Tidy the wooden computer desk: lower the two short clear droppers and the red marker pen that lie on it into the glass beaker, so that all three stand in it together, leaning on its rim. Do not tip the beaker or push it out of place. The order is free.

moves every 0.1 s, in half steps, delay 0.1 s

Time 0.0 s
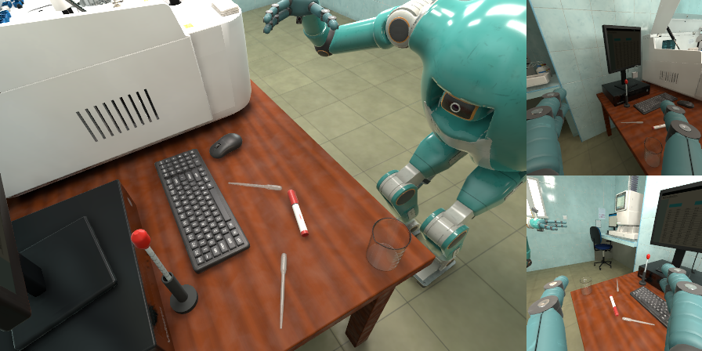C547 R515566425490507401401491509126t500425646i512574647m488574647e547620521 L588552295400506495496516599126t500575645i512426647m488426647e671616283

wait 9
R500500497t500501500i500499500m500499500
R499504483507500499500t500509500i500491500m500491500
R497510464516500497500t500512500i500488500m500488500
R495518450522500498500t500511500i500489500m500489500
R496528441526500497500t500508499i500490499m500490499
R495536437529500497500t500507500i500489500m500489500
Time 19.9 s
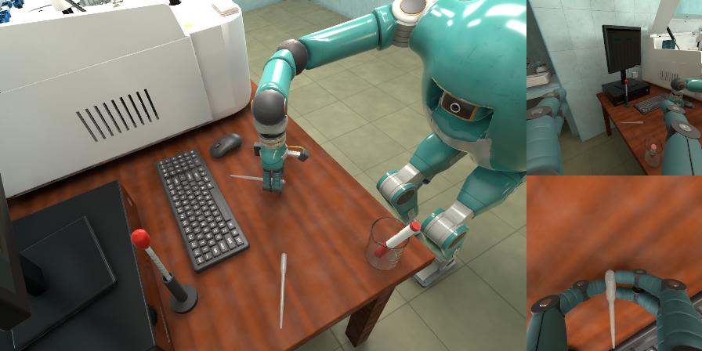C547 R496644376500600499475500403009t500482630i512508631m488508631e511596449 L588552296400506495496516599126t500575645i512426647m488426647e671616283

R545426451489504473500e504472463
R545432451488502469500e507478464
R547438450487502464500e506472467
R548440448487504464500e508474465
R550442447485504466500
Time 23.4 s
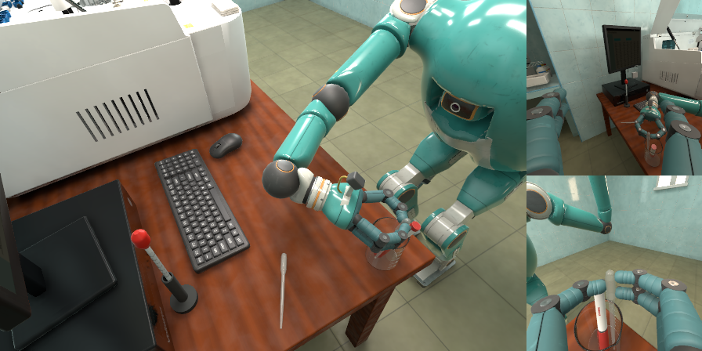C547 R552616319590522462461497408009t500482630i512508631m488508631e532609409 L587552295400506495496516599126t500575645i512426647m488426647e671616283

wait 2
R500500500
hold
Rt500503498i500497499m500497499
Rt500501500i500499500m500499500
Rt500499500i500501500m500501500
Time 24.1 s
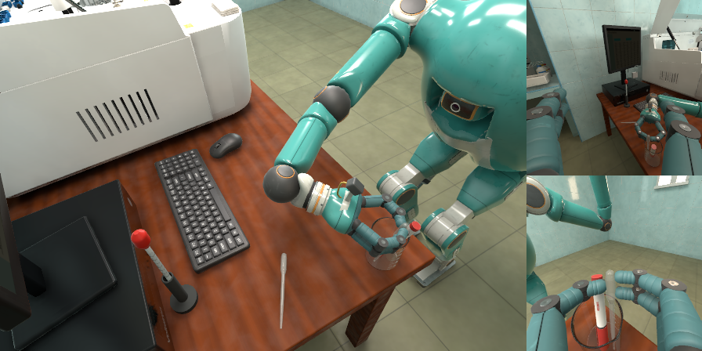C547 R552619319590522462461497408009t500482630i512508631m488508631e533610409 L588552296400506495496516599126t500575645i512426647m488426647e671616283

Rt500498500i500502500m500502500
Rt500497499i500504499m500504499
Rt500496500i500505500m500505500
Rt500492500i500513500m500513500
Rt500496500i500511500
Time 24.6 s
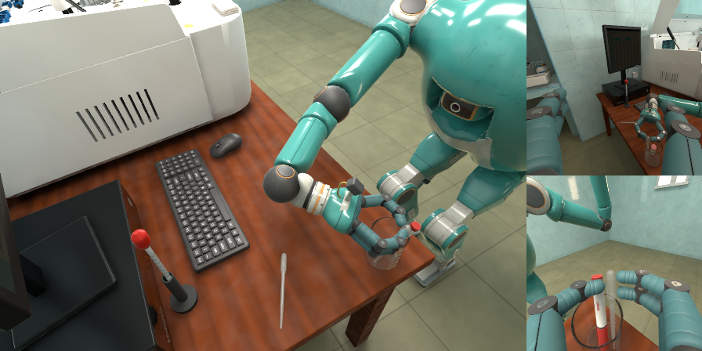C547 R552619319590522462461497408014t500480630i512511631m488510631e533610409 L588552295400506495496516599126t500575645i512426647m488426647e671616283

Rt500499499
Rm500504499
hold
Rt500501500
hold
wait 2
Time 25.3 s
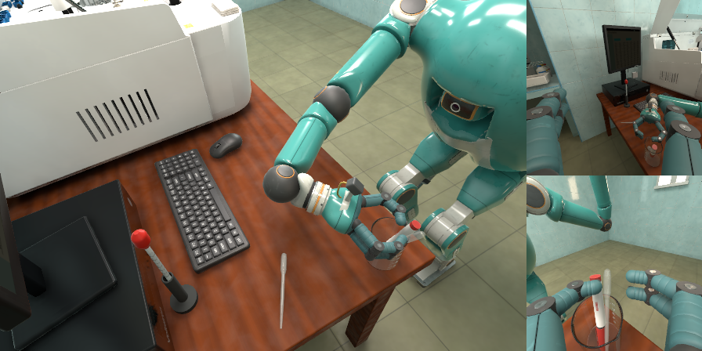C547 R552619319590522462461497408029t500476629i512522631m488522630e533610409 L588552295400506495496516599126t500575645i512426647m488426647e671616283

R493496503495498507500t500497500i500503499m500503500
R484492505490498516500
R476488509486498521500i500503500
R473488511483498527500
R468490511481496528500
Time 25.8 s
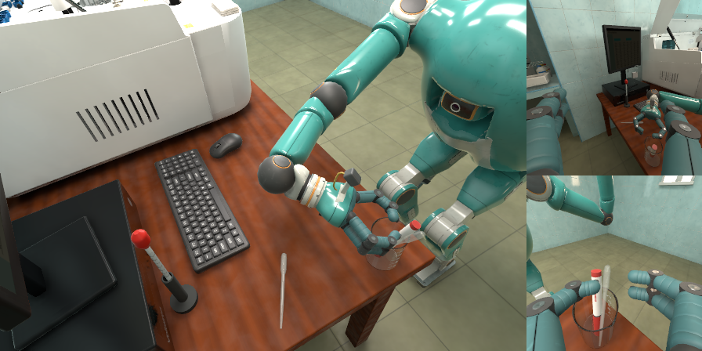C547 R548617321587530461464485408034t500474629i512525630m488525630e531608410 L588552296400506495496516599126t500575645i512426647m488426647e671616283

R468494511483494529500
R466496509483494529500
R466496509481494531500
R465500508482492532500
R465502508484492531500
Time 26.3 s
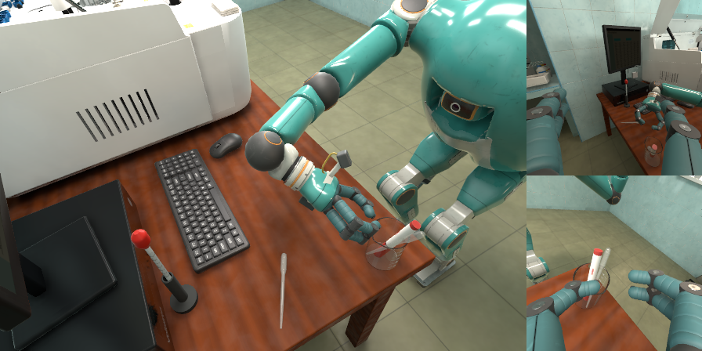C547 R538616324578547459477460411035t500474629i512525631m488525630e526603413 L588552296400506495496516599126t500575645i512426647m488426647e671616283

R467502506485490530500
R467506506485490530500
R467508506487488531500
R467508506487488531500
R468508505487488531500e488480510
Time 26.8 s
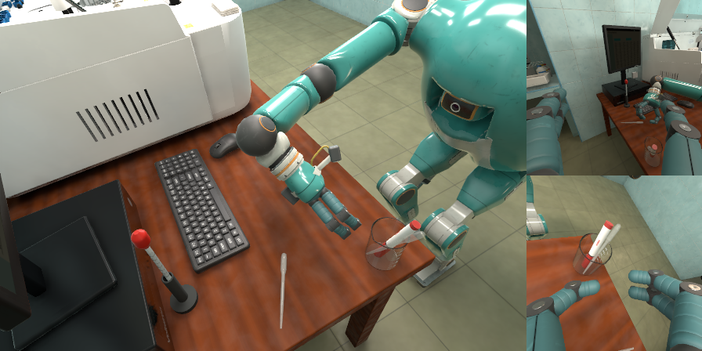C547 R529618325566563458501444417035t500474629i512525631m488525630e524598415 L587552296400506495496516599126t500575645i512426647m488426647e671616283

R468512505488486530500
R468512505489484532500
R468512505491484530500
R470514504491484530500
R470516504491484530500
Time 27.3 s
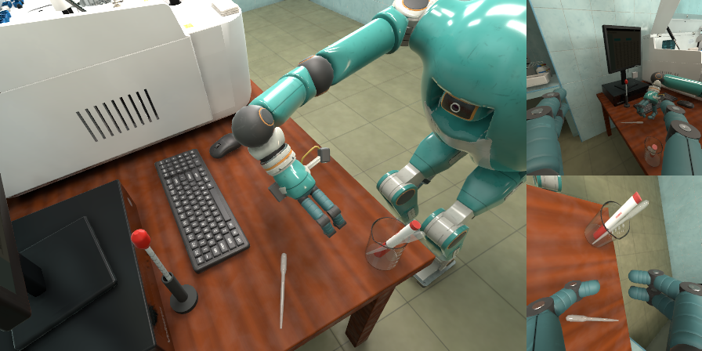C547 R520621327553574459526440425035t500474629i512525631m488525630e522593416 L588552295400506495496516599126t500575645i512426647m488426647e671616283

R470516504494482531500
R470516504494482531500
R471518503494482531500
R473520504495482529500
R474520503498480530500
